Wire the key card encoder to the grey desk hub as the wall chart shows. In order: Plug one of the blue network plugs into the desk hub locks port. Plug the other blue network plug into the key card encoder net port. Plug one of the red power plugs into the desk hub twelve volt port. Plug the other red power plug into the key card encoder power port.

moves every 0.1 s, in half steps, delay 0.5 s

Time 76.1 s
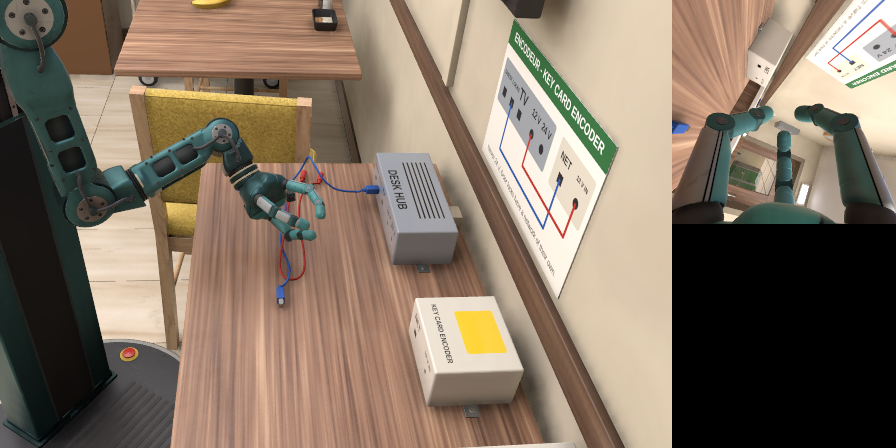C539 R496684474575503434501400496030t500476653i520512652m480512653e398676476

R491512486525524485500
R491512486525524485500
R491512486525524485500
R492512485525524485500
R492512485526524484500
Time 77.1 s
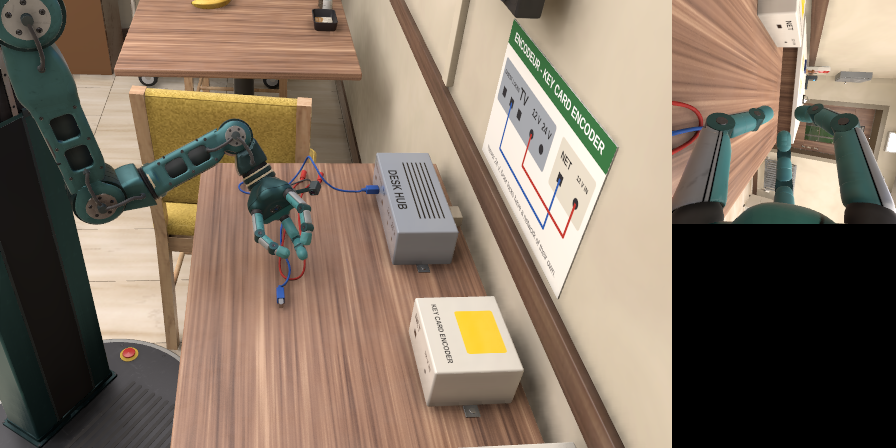C539 R491690465543524413462417459030t500476653i520512652m480512653e402676478

R493518488525526485500
R493518488525526485500
R493520488525526485500
R491518486525524485500
R493516490522522488500
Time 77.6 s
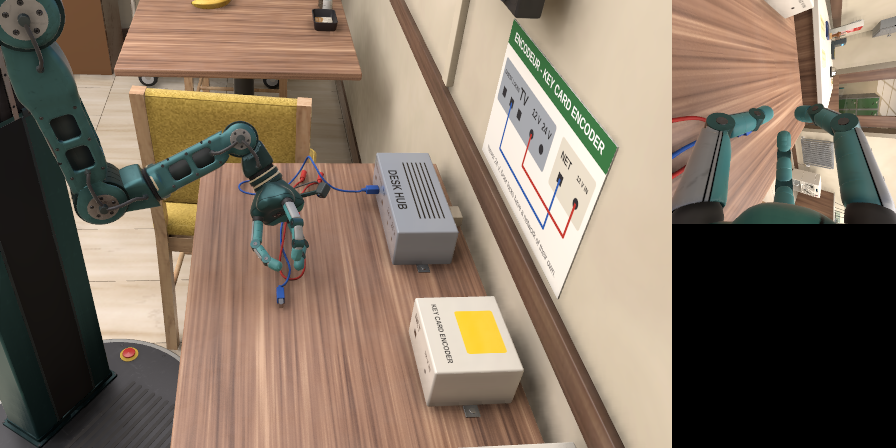C539 R488695461527539412441435453030t500476653i520512652m480512653e404675478

R494514492517518491500
R497508494510510493500
R497506497506504497500
R500502500501502499500
hold
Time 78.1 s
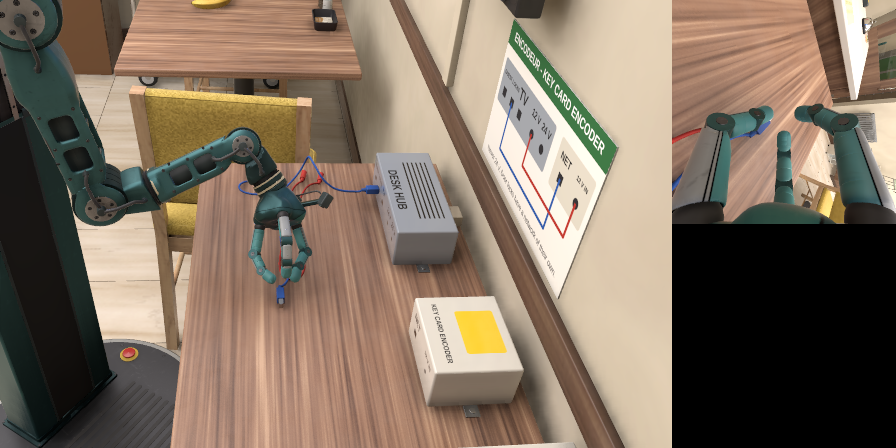C539 R486700458513557419423455456030t500476653i520512652m480512653e404675477

hold
hold
R499512501
R499524501501500501500
R499528501
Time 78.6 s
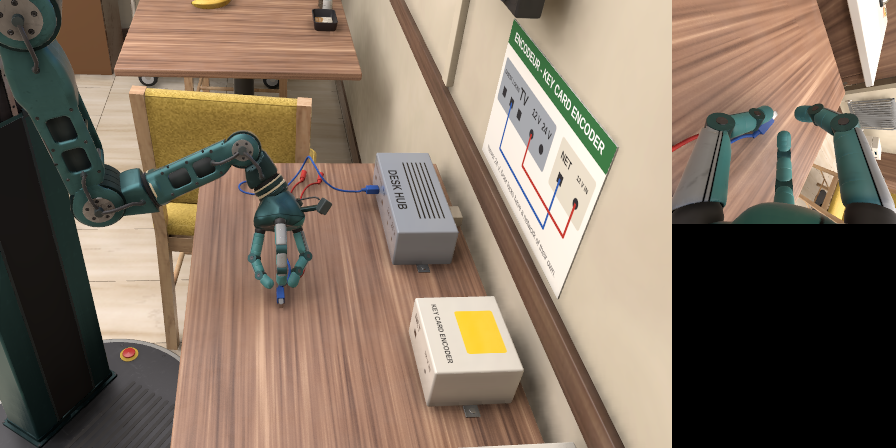C539 R485702457510561422418461459030t500476653i520512652m480512653e404675476

R501524501
R503518500
R503510500
R506504500
R507500501
R510496501
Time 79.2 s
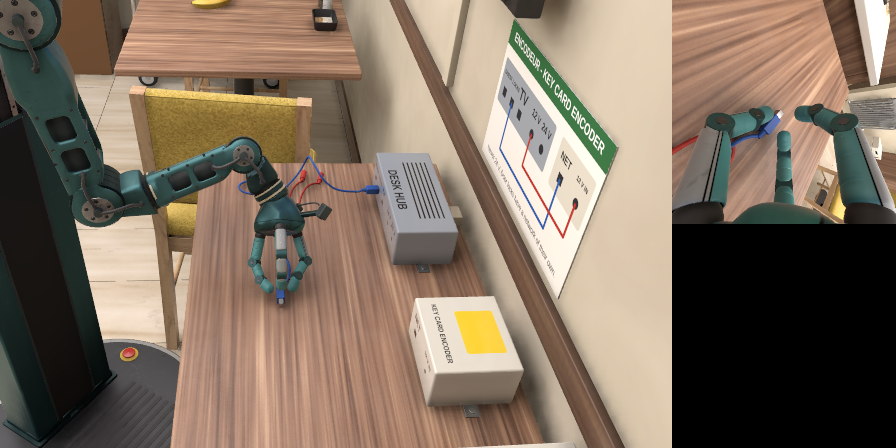C539 R485706458509562422418461459030t500476653i520512652m480512653e403676476

R511494502
R511492502
R510490501
R511488500
R513488501
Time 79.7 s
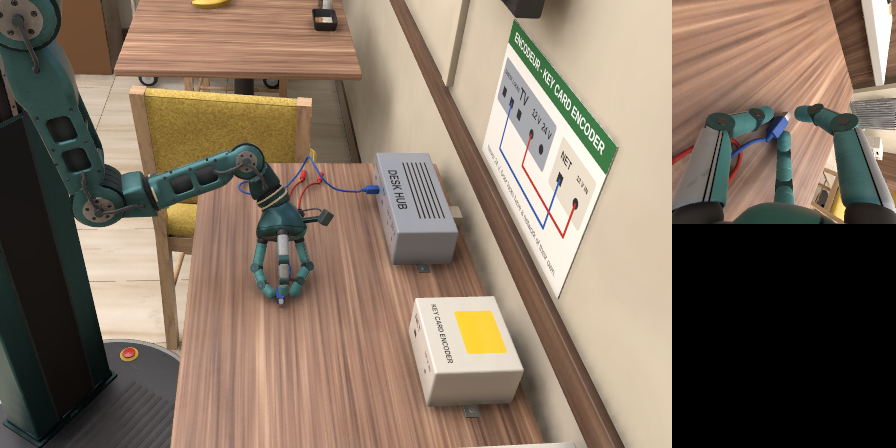C539 R486709458509562422418461459030t500476653i520512652m480512653e404675476

R513490501
R510490501t500502500i498499500m502499500
R504488504t500506498i493496497m507496497
R499486507t500502500i498499500m502499500
R492486506
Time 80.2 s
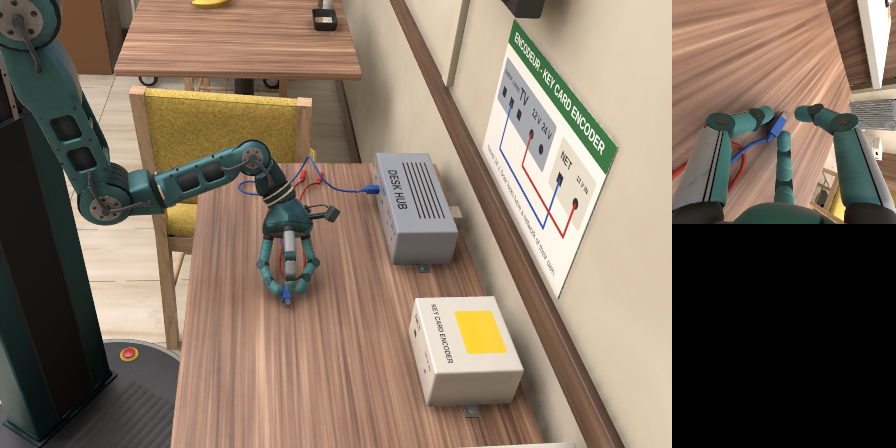C539 R489706458510562422418461459030t500476653i520512652m480512653e407675477

R486488506
R486492506
R493496504
R496498502
hold
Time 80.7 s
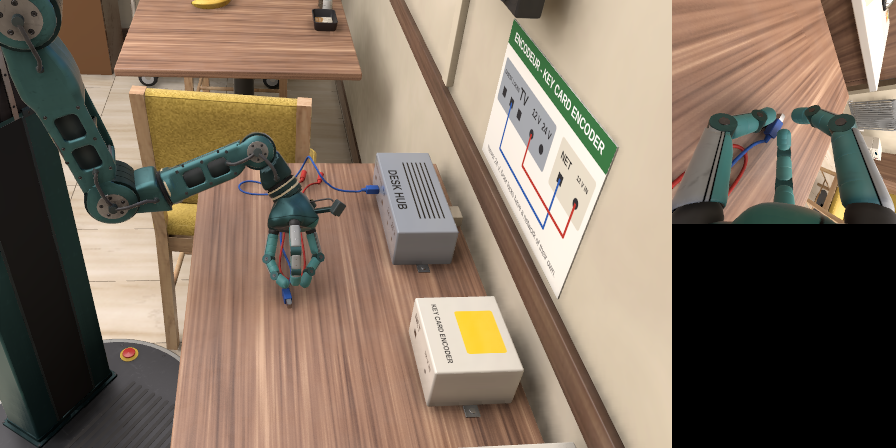C539 R491703459510562422418461459021t500480652i516509651m484509651e409674478

hold
hold
R496512499500490500500
R493522499500482500500
R490526496500480500500
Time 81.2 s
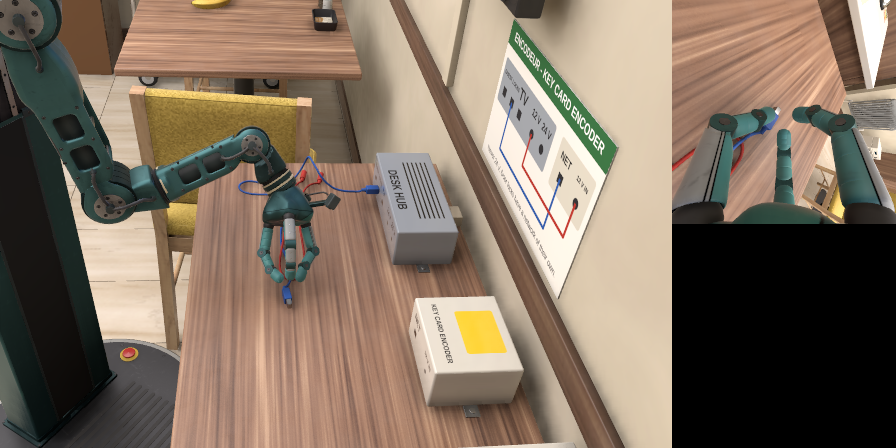C539 R489701460510562422418461459025t500479653i518510652m482510653e408675478

R493526496500484500500
R497522497500490500500
R500518500
R500516500
R500514500
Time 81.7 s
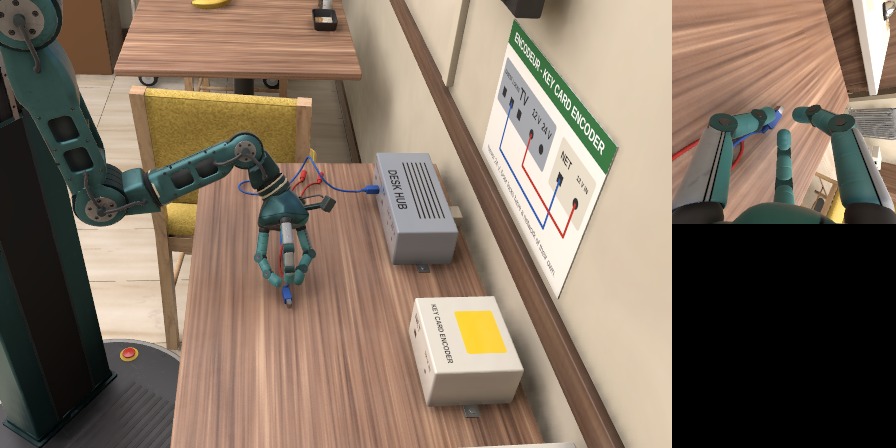C539 R488704460516562423422461452025t500479653i518510652m482510653e404675476

R500508500
R497506500500500500500
hold
Rt500502500i498499500m503498500
Rt500504500i496498500m504497500
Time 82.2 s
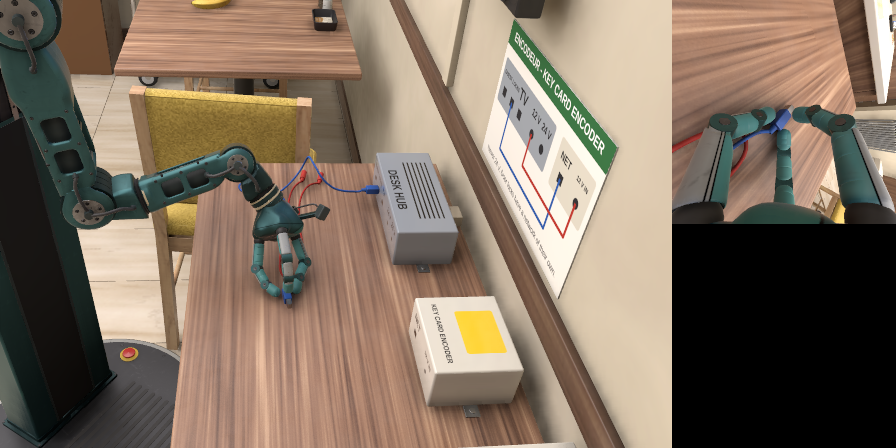C539 R487709460521562424425461447025t500479652i518510652m482510653e400676475

Rm504497500
Rt500504501i496498500m504497500
Rt500499501i496498500m500500499
Rt500498500i496498500m500500499
Ri496497500
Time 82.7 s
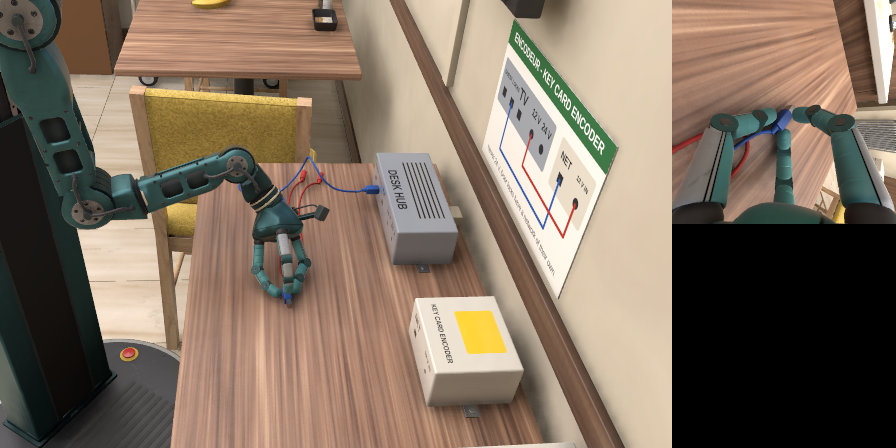C539 R487710460521562424424461447021t500481652i517510652m484509653e400676475

Ri496497500
Ri496497500
Ri495497500
Rt500502499i496497497m504498498
Rt500510495i486492490m514492492
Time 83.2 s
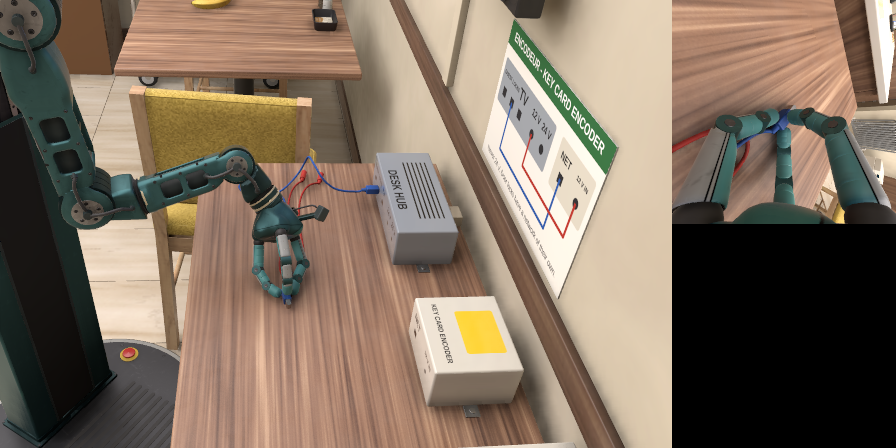C539 R487710460521562424424461447014t500484652i511507653m485508652e399676475

R500502500t500506498i491495494m509495496
R501496501t500506498
R501490501i491494494m508495495
R500482500t500508496m510494494
R500476500t500509496m511493494
R500474500t500510495m511492494
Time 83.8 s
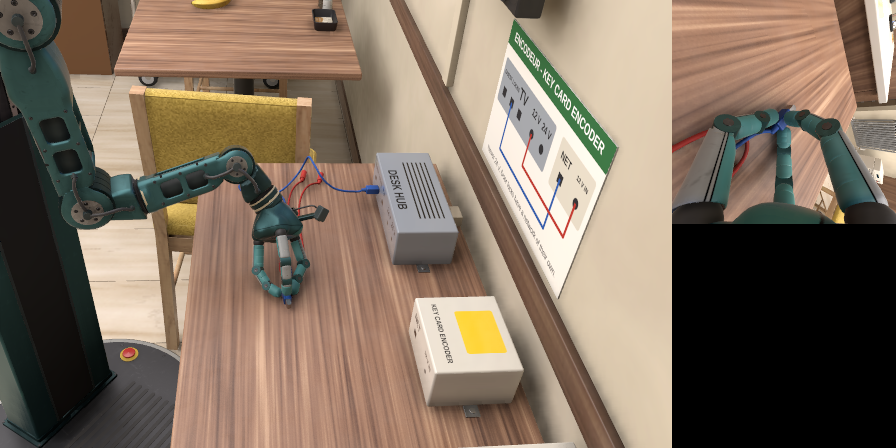C539 R487710460521562424424461448010t500484651i508504652m487508651e399676475

R500476500i494496496m512492493
R500484500t500511494i493495496m513491492
R500490500t500512494i492495495m514490491
Rt500513493i491494494m515489490
Ri491494494m516488490
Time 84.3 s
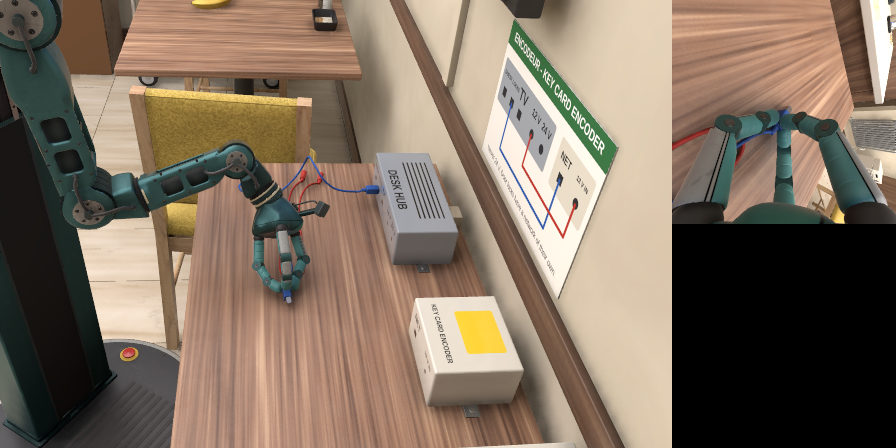C539 R487707460521562424425461447006t500485652i503502650m487507651e400676475

Rt500514493i491494494m516488490
Ri491494494m515488490
R501500499i492494494m515488489
R503498494493494504500i492494494m515487489
R504496493488486510500m515487489
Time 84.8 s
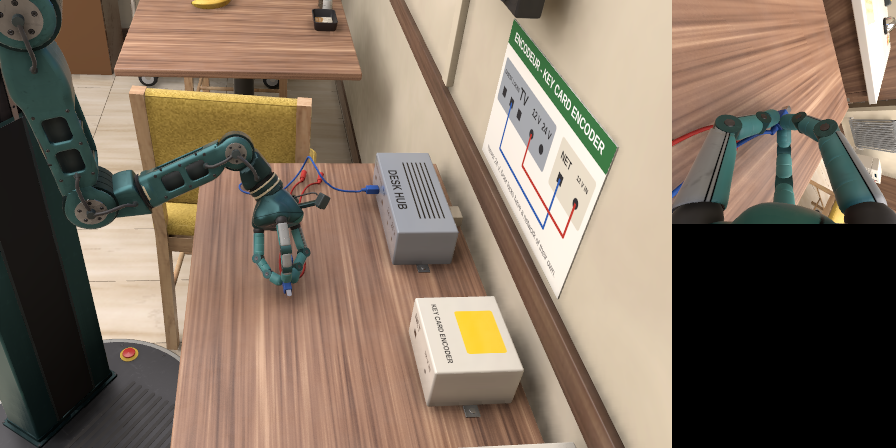C539 R487703460521562424425461447005t500485651i503502650m488507651e401676475

R505496489482480516500i492494495m515487490
R505494486481476518500t499514492i492494495m515487489
R507494484479474519500t499514492i493494495m515486489
R507494484479476519500t499514492i493495495m515486489
R507494484479476519500t499514492i493495495m514486489
R508494486479476519500t499514492i493495495m515485489
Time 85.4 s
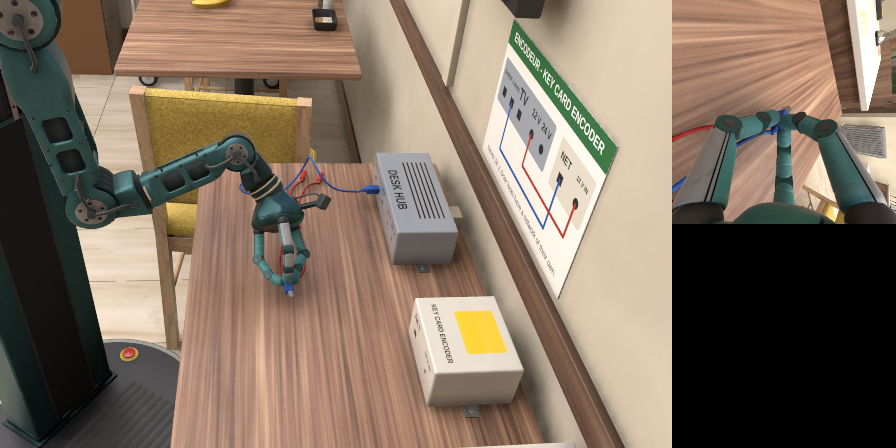C539 R488702459523558422430454445005t500485651i503502650m488507651e401676475

R508494486479474519500i494495496m515485489
R507494484479474519500t499514492i494495496m515485489
R507496484479476519500t499515492i494495496m515485488
R507496484479476519500t499515492i494495496m515485488
R507496484481476520500t499515492i495495496m515485488
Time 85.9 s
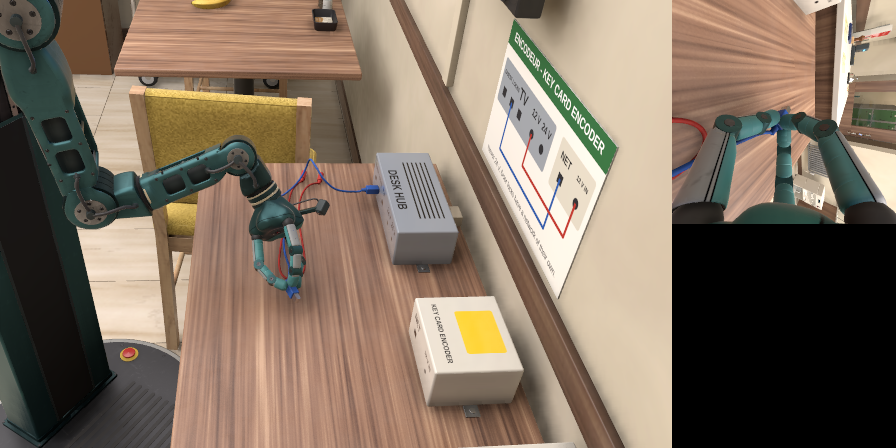C539 R490700454532548418453433443005t500485651i503502650m488507651e401676475

R507496484481476520500t499515492i495496497m515484489
R508496486479476519500t500513494i487492490m517490490
R508496486479474519500
R507496484481474520500
R508496483481476520500
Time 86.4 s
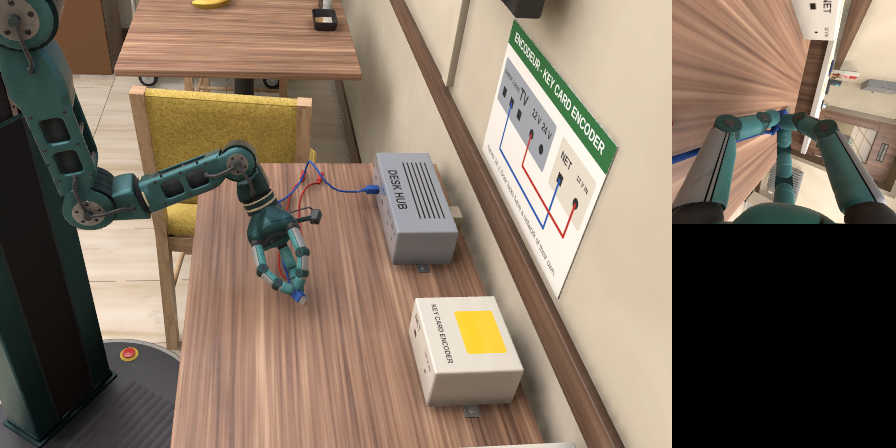C539 R492699450544539419479416449005t500485651i503502650m488507651e401676474

R507498484481476520500
R507498484481476520500
R507500484481476520500
R507500484481476523500
R508500486481474523500
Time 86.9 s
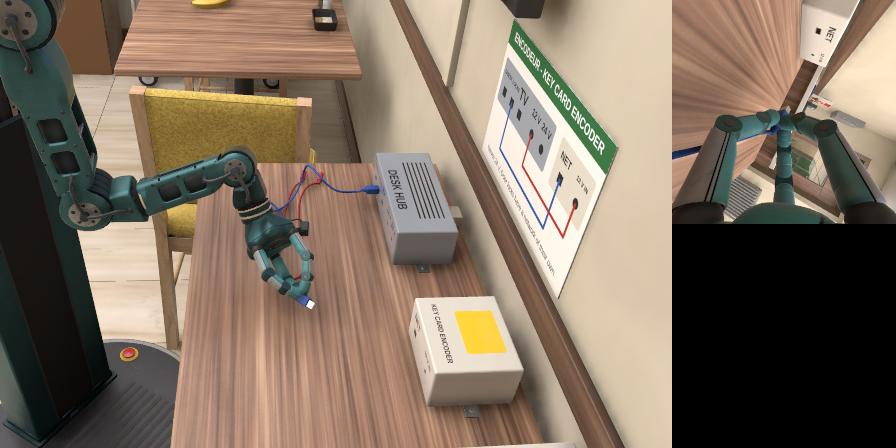C539 R494698447556533424506407464004t500485652i502501649m488507651e400676474

R509500484482474522500
R507502484482476522500
R507502484482476522500
R508500486482476522500
R508502486482476522500
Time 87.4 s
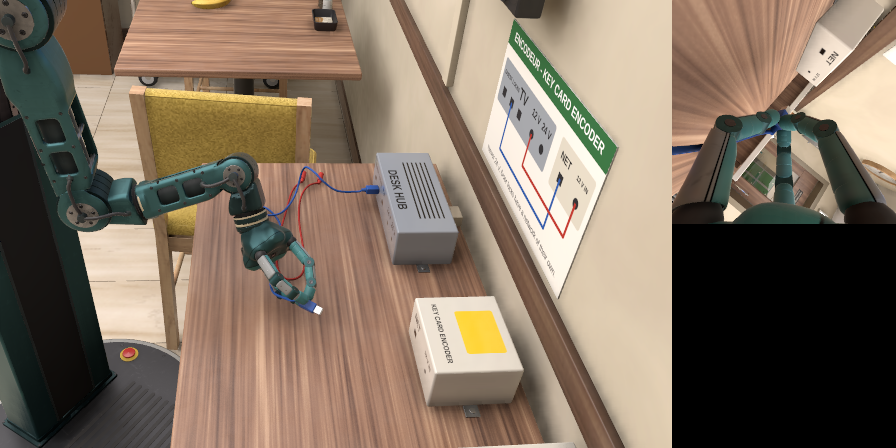C539 R497697443565533432531406485004t500485652i502501649m488507651e400676473

R508502486482476522500
R508502486482474522500
R507502484482476522500
R505504486482476522500
R505506486481476523500
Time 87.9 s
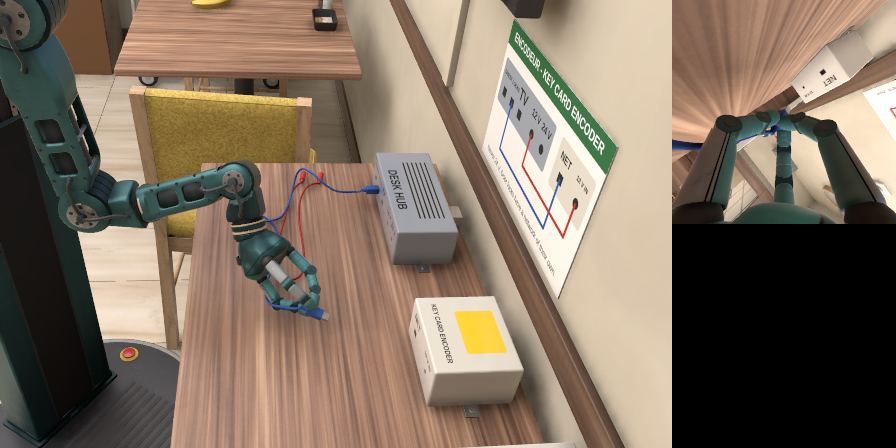C539 R499698439573536441548413506004t500485652i502501649m488507651e401676472

R505506486481476523500
R507506484482476522500
R505508486482476522500
R507508487482476522500
R505508486482476522500
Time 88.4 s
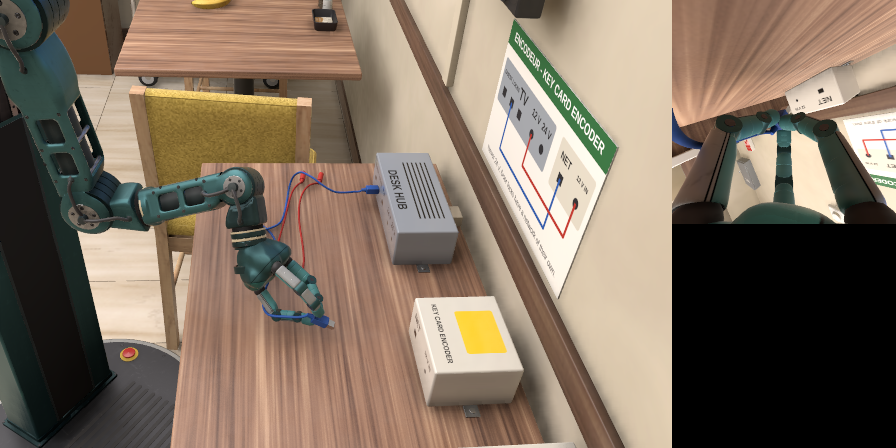C539 R501699435577544453561429535004t500485652i502501649m488507651e403676472

R505512489485480519500
R503518491489484515500
R501522496493490507500
R499524499
R499518501
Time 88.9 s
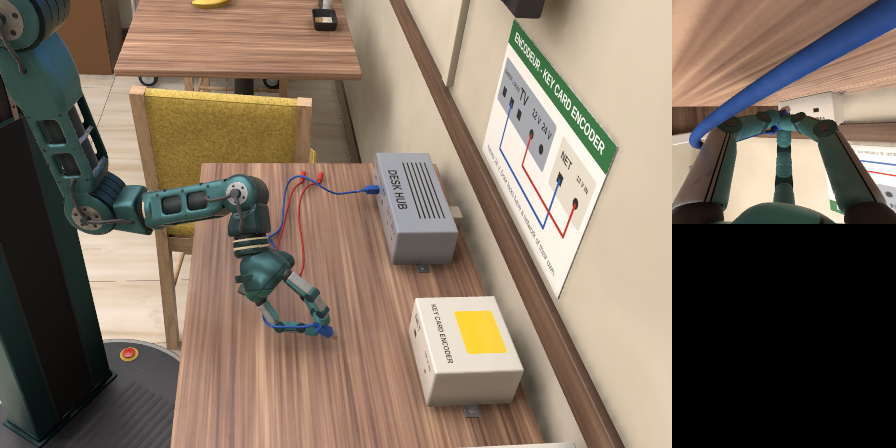C539 R502701432577553463563450559004t500485652i502501649m488507651e405675471

R500510500
hold
hold
R500500500
hold
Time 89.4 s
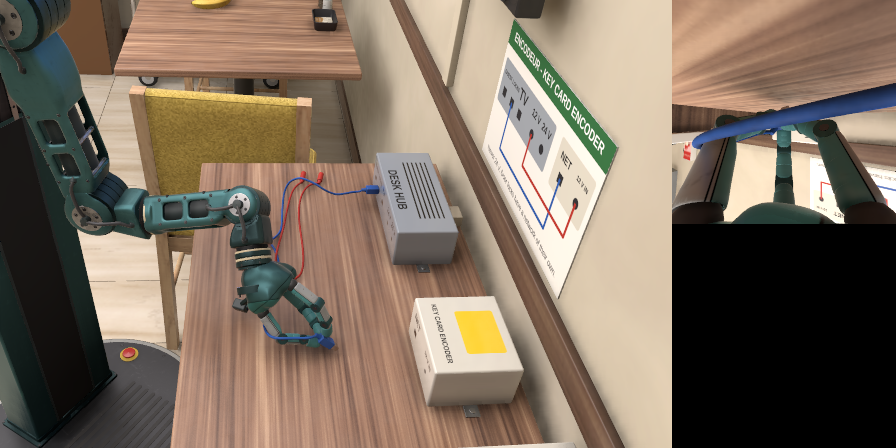C539 R503707430575557467561460569004t500485652i502501649m488507651e405675470

hold
R500504500
R500506500
Rt500508496i494497495m511493493
Rt500499499i507504501m501499498
Rt500493501i516509503m493504501
Rt500493501i518510504m492505501
Rt500494501m492505502
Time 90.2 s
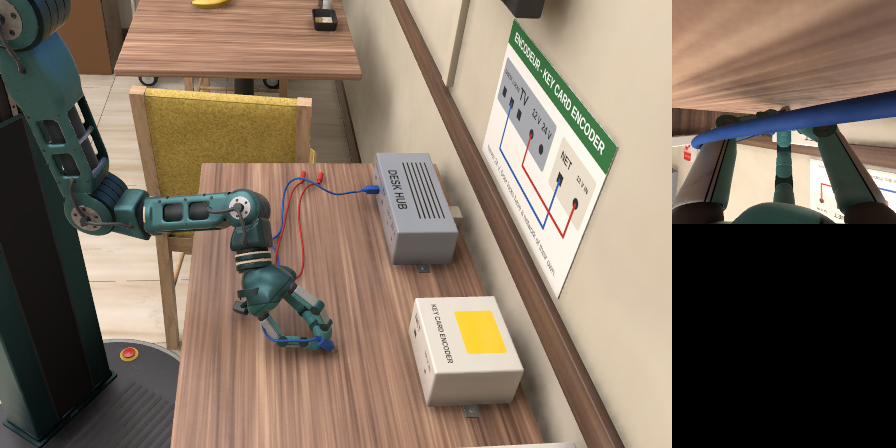C539 R503708430575557467561460569004t500485652i502501649m488507651e405675470

Rt500497500i505503501m497502501
Rt500499500
R499500501t500501500
R492500500
R484500499
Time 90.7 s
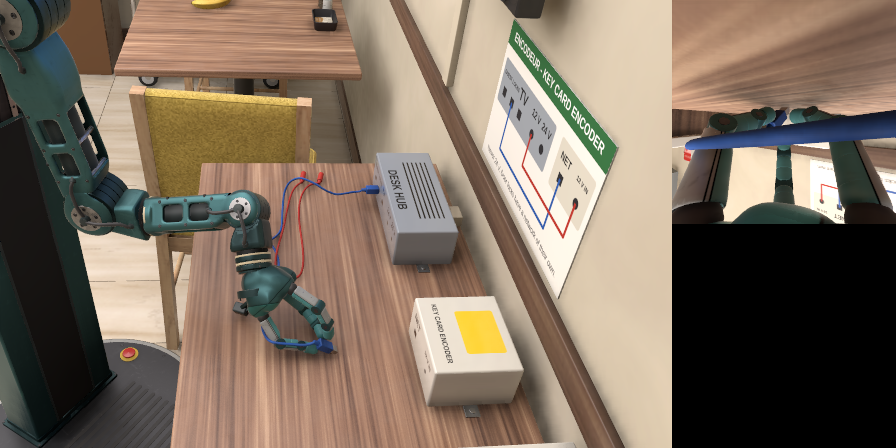C539 R503708430575557467561460569025t500478652i517510652m482511652e405675470

R480498501
R478496506
R477494519
R480488530
R484476534
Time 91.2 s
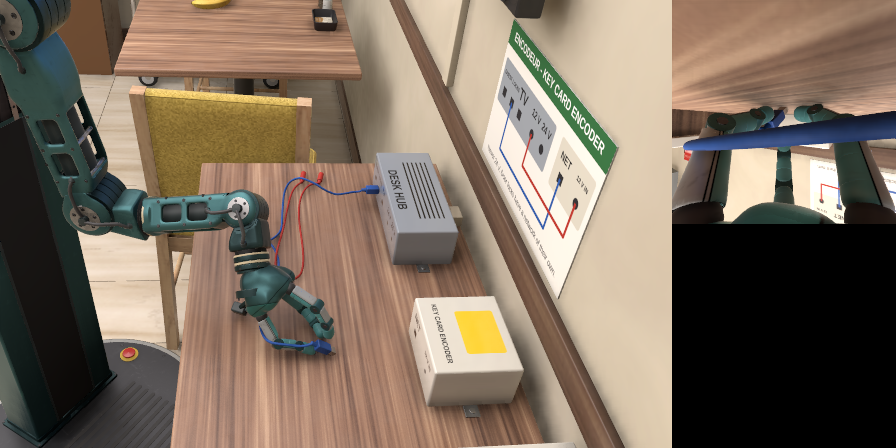C539 R502708430575557467561460569029t500477653i520511653m480512653e405675470

R491464533
R498460523
R499460513
R500472506
R501484501
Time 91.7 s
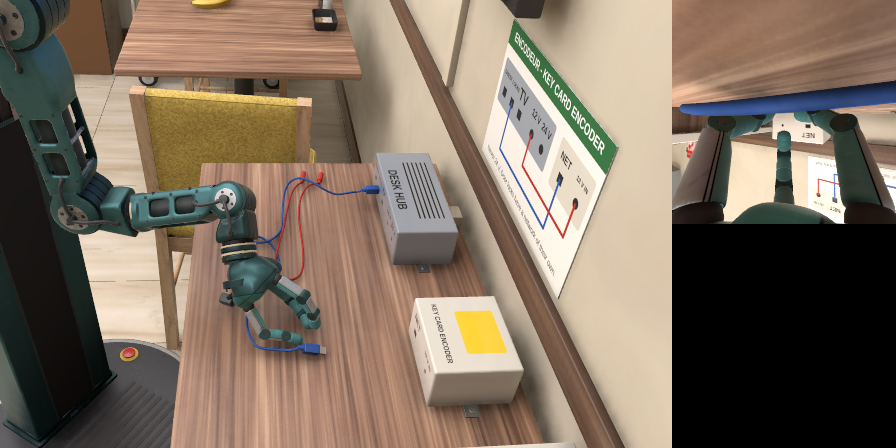C539 R496706435575557467561460569029t500477653i520511653m480512653e399676471

hold
R500498500
hold
hold
R501500496510506498500t500502499i497498499m503498499
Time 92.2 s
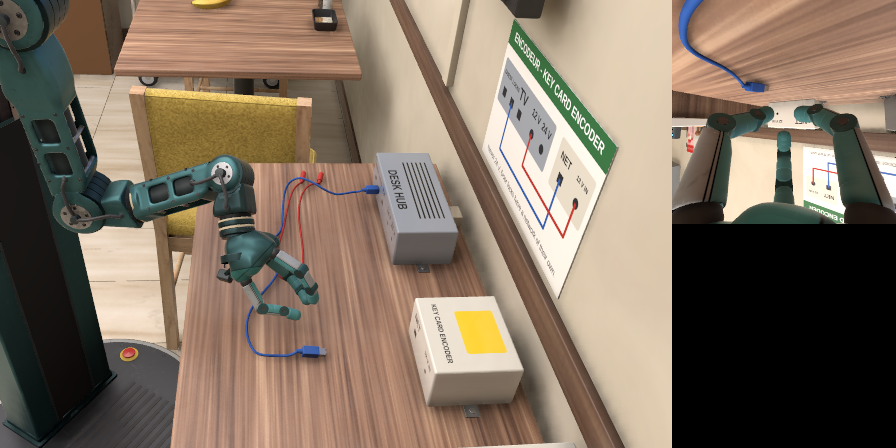C539 R495697439575557467561460568029t500477653i520511653m480512653e399676472

R504500493520510494500t500507497i491495496m509495496
R505498491527514492500t500503499i497498499m504498499
R505498489531516491500t500506498i493496497m508496497
R505496489534518490500t500497502i504502502m496502502
R505498489534518490500
R505498489531518491500
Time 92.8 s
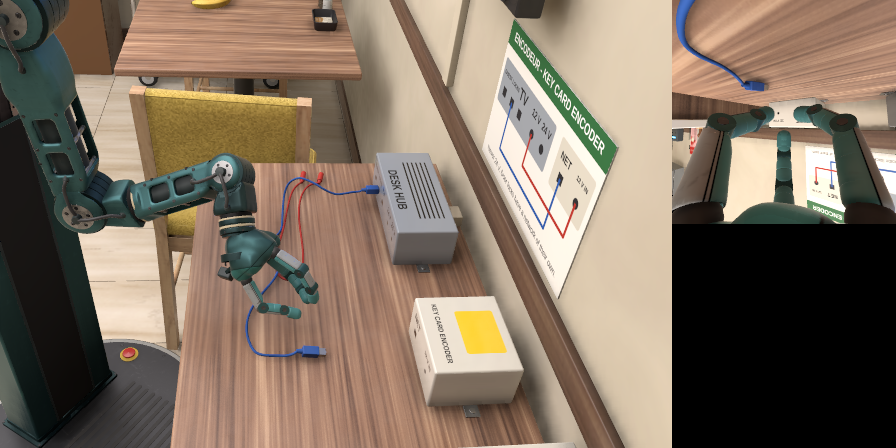C539 R496697439575557467562456565026t500479652i518511652m481511652e400676472

R505498489531516491500
R505498489534516490500t500499500
R504498487535516492500
R504498487532516492500
R502498489532516492500
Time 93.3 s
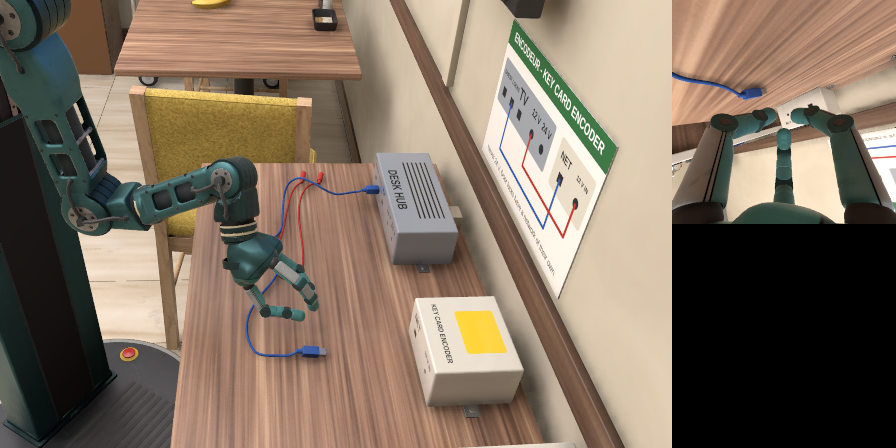C539 R497696436576559472565435539022t500480652i517510652m483510652e404675470

R502498489532516492500
R502498489534516493500
R501498487534516493500
R501500487535516492500
R501500487535516492500
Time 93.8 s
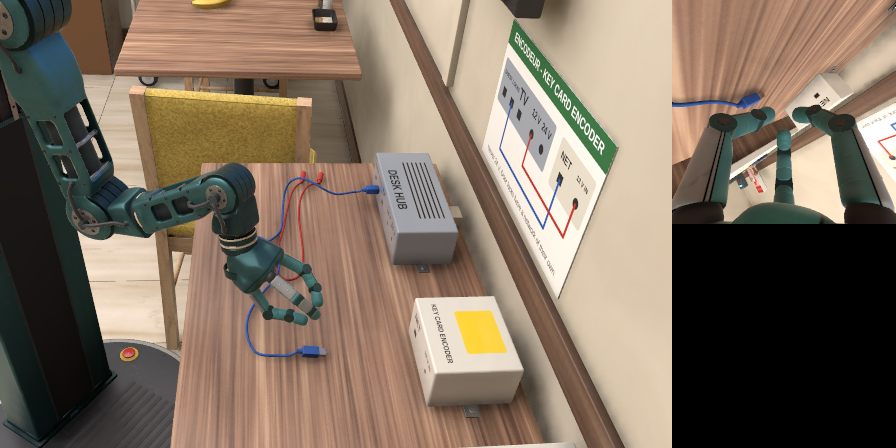C539 R498696433577560478563423508025t500479652i518510652m482510652e408675467

R500498489534516493500
R500500489532516495500
R498502490534516493500
R497502489534516493500
R497502489534516493500
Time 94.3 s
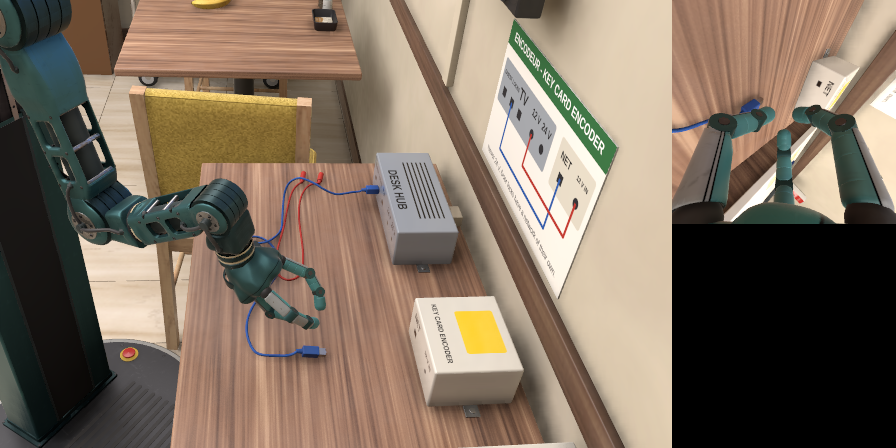C539 R499696431579560486556421474025t500479652i518510652m482510652e410674463

R497504489534516496500
R497508489534516496500
R494512489534516496500
R493518490534516496500
R494520492530514498500
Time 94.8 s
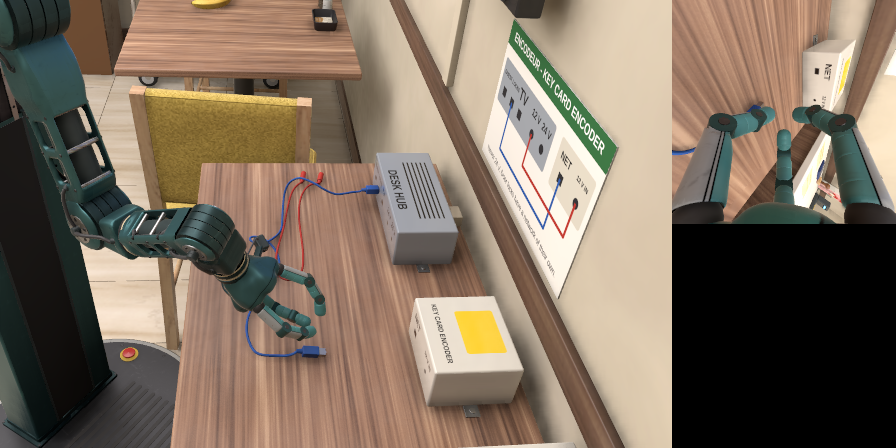C539 R498696428580559492545431443025t500479652i518510652m482510652e410673459

R494518495523510499500
R497512497514508500500
R499506499
hold
R500502500500500500500
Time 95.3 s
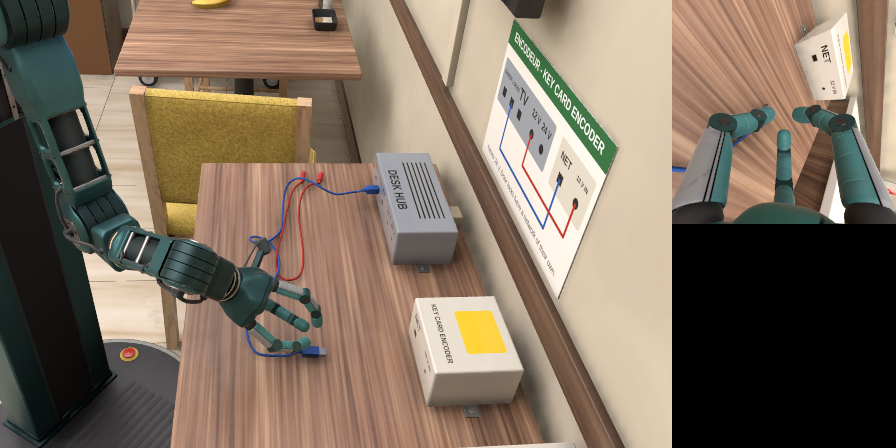C539 R497699425582558498532452419025t500479652i518510652m482510652e409673456

hold
R500500500
R500502500
R504516501
R506530503
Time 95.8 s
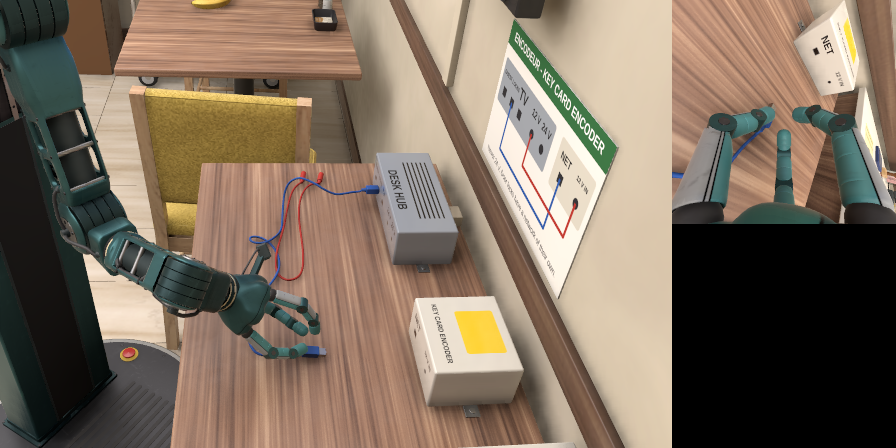C539 R497701425582557500528459413025t500479652i518510652m482510652e409673455

R504530501
R501524501
R500518500
R500516500
hold
R500504500
